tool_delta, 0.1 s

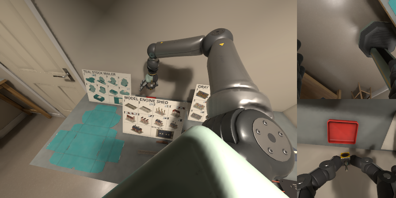R 18 540 592, -5 99 11, -100 -4 -5, 8, tips 0 -15 144, 23 83 143, 0 11 146, -23 79 145. L -547 356 -135, 0 100 0, 82 0 57, 126, tips 0 76 145, 23 -74 147, 0 -74 147, -23 -74 147. Base. Head -34 49. Camera 740, 0 75 66, 100 0 0

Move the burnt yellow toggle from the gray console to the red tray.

R505499543500501500492t500512495i500501500m500482491r500500500 L500500500 B500500500
